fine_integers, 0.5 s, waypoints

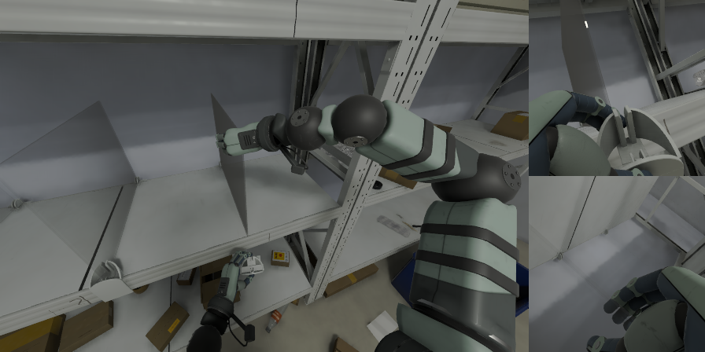R 531 -118 1366, 95 -5 -32, 2 99 -12, 24, tips 13 21 105, 18 58 105, 3 58 105, -10 58 102. L 407 -94 1020, 43 -73 -53, -73 6 -68, 44, tips 13 -11 104, 21 -68 105, 5 -66 105, -9 -36 47. Base. Head -22 36. Camera 135 -33 1551, 75 -30 -58, -37 -93 0
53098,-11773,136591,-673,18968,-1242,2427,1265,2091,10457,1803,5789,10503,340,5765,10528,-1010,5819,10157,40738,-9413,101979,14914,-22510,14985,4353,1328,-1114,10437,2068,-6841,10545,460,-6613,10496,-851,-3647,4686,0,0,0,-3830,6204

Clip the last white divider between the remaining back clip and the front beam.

51555,-11776,134764,-613,18082,-952,2452,1257,2106,10457,1802,5828,10486,344,5807,10508,-1007,5826,10154,42262,-11558,103278,14879,-22033,15527,2880,1611,-4698,9343,1810,-5125,10262,465,-4854,9996,-848,-3559,4680,13,58,-1,-3807,6203
